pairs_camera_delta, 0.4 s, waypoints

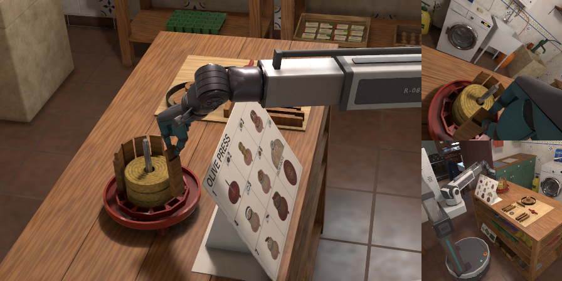R -83 19 1550, 3 82 57, -73 -37 57, 0, tips 15 41 122, 16 61 122, 7 33 70, -8 29 65, -17 31 57. Base. Camera 1137, -5 -81 -58

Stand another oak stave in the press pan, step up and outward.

position x=+1 y=+17 z=+12 rotation rx=-0.2 ry=-0.1 rz=+0.0 thumb thumb_x=+1 thumb_y=+5 thumb_z=-2 index index_x=+1 index_y=-4 index_z=-1 middle middle_x=+0 middle_y=+0 middle_z=+2 ring ring_x=+0 ring_y=+0 ring_z=-1 little little_x=+1 little_y=+0 little_z=+1 | base forward=+0 left=+0 turn_left=+0.0
